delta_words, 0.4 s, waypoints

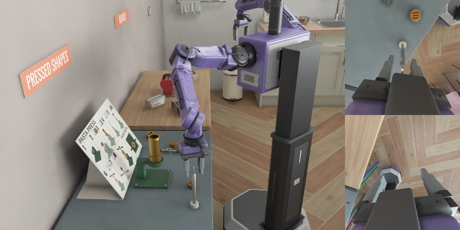R 449 495 2322, 0 100 0, 81 0 59, 94. L 49 711 1045, 0 100 0, 98 0 22, 45. Base. Camera 873, -2 42 91, 100 4 0

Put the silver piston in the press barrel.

R right 0 L right 1 down 28 tipaway 0 B500500500
